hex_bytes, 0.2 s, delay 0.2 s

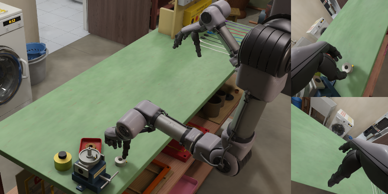R 221 699 1446, 0 100 0, -78 0 63, 96, tips 15 -12 123, 26 105 124, 5 106 125, -16 106 122, -40 102 103. L -30 919 1045, 0 100 -1, 43 -1 -90, 45, tips 15 -17 124, 23 -77 125, 5 -77 125, -11 -40 66, -27 -37 60. Base. Camera 987, 4 55 84, 100 -6 0

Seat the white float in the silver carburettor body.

8008008008008008000008008008008008008008008008008008008008008008008047F38A08008008007E37FE81A8008057E88008007E7801800800800800800800800800800
